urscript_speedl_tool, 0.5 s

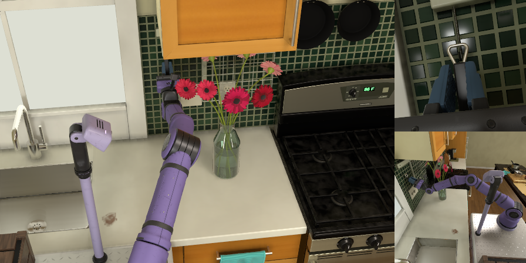R -132 1104 1837, -11 -55 83, 99 0 13, 17. Camera 1500, -1 62 79, 100 1 0

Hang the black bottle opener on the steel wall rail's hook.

speedl(in_tool([-0.040, -0.001, 0.016, 0.00, 0.22, 0.00]), a=5)
rq_move(255)
